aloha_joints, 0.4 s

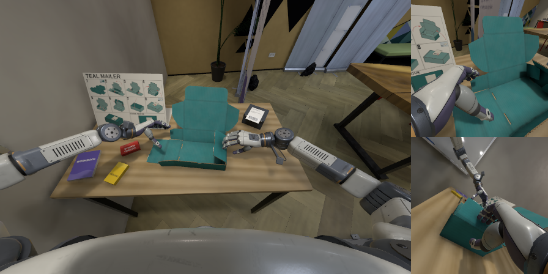R joints 33 52 -54 95 136 -48 -90, 471 -115 865, 6 62 -78, 8 78 62, 52, tips 15 13 124, 21 82 126, 4 79 125, -12 81 121, -27 83 109. L joints 55 66 -79 102 104 -19 14, 539 202 882, -6 -65 -76, -98 19 -9, 96, tips 15 11 123, 21 -105 124, 4 -105 125, -12 -106 122, -28 -104 103. Torso joints 696. Base. Head 0 52. Camera 125 -1 1401, 62 0 -79, 0 -100 0
[0.963, 1.161, -1.378, 1.788, 1.807, -0.336, 0.243, 1.00, 0.015, 0.011, 0.123, 0.021, -0.105, 0.124, 0.004, -0.105, 0.125, -0.012, -0.106, 0.122, -0.028, -0.104, 0.103, 0.572, 0.910, -0.938, 1.663, 2.378, -0.846, -1.569, 0.54, 0.015, 0.013, 0.124, 0.021, 0.082, 0.126, 0.004, 0.079, 0.125, -0.012, 0.081, 0.121, -0.027, 0.083, 0.109, 0.696, 0.000, 0.000, 0.000, 0.001, 0.907]

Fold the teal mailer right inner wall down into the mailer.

[0.603, 0.898, -0.930, 1.448, 2.260, -0.448, -0.442, 1.00, 0.015, 0.012, 0.123, 0.021, -0.105, 0.124, 0.004, -0.106, 0.125, -0.012, -0.107, 0.122, -0.028, -0.104, 0.103, 0.575, 0.911, -0.943, 1.664, 2.370, -0.843, -1.565, 0.53, 0.015, 0.014, 0.124, 0.020, 0.079, 0.125, 0.004, 0.080, 0.125, -0.012, 0.081, 0.121, -0.027, 0.083, 0.109, 0.695, 0.000, 0.000, 0.000, 0.001, 0.907]
